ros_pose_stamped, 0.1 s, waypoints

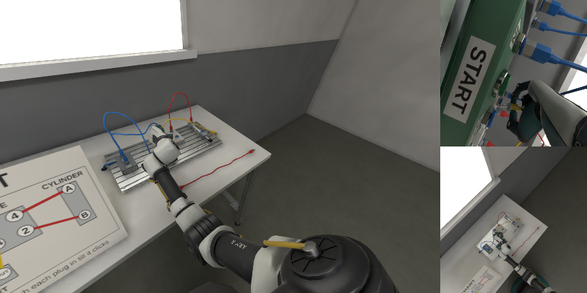R 741 -310 82, 58 -75 -31, 80 60 2, 2, tips 16 34 106, 24 58 108, 6 45 63, -10 43 56, -22 42 51. Base. Head -41 36. Camera 113 -60 565, 55 -53 -65, -65 -76 7
pose: {position: {x: 0.7408, y: -0.3102, z: 0.0821}, orientation: {x: 0.366, y: 0.723, z: -0.254, w: 0.528}}
gripper: {position: 0.0020}
thumb: {thumb_x: 0.0164, thumb_y: 0.0342, thumb_z: 0.1056}
index: {index_x: 0.0238, index_y: 0.0577, index_z: 0.1082}
middle: {middle_x: 0.0062, middle_y: 0.0447, middle_z: 0.0627}
ring: {ring_x: -0.0100, ring_y: 0.0431, ring_z: 0.0555}
little: {little_x: -0.0217, little_y: 0.0417, little_z: 0.0507}
base: {forward: 0.0000, left: 0.0000, turn_left: 0.000}
head: {pan: -0.715, tilt: 0.620}

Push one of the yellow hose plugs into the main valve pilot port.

pose: {position: {x: 0.7408, y: -0.3102, z: 0.0741}, orientation: {x: 0.366, y: 0.723, z: -0.255, w: 0.528}}
gripper: {position: 0.0010}
thumb: {thumb_x: 0.0204, thumb_y: 0.0462, thumb_z: 0.0997}
index: {index_x: 0.0203, index_y: 0.0464, index_z: 0.1018}
ring: {ring_x: -0.0103, ring_y: 0.0428, ring_z: 0.0556}
little: {little_x: -0.0212, little_y: 0.0416, little_z: 0.0510}
base: {forward: -0.0001, left: 0.0006, turn_left: 0.000}
head: {pan: -0.702, tilt: 0.622}
